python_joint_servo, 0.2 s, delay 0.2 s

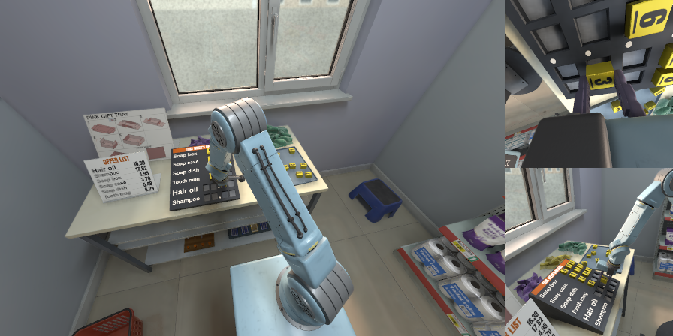R joints -26 42 -2 112 -27 15 -47, 544 203 71, 26 0 -96, 96 0 26, 32. Torso joints 524. Camera 18 168 731, 67 -14 -73, -21 -98 0
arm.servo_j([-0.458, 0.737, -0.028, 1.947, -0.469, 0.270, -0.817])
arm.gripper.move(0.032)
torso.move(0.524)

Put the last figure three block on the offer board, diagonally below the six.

arm.servo_j([-0.455, 0.782, -0.030, 1.921, -0.471, 0.263, -0.815])
arm.gripper.move(0.042)
